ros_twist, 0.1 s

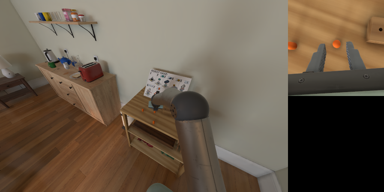R 566 408 876, 46 20 -86, 40 -92 0, 36. Base. Camera 7 193 1486, 67 39 -63, 51 -86 0

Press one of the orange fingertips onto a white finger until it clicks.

twist: {linear: {x: 0.009, y: 0.006, z: -0.049}, angular: {x: 0.00, y: 0.00, z: 0.00}}
gripper: {position: 0.036}
cmd_vel: {linear: {x: 0.000, y: 0.000}, angular: {z: 0.00}}
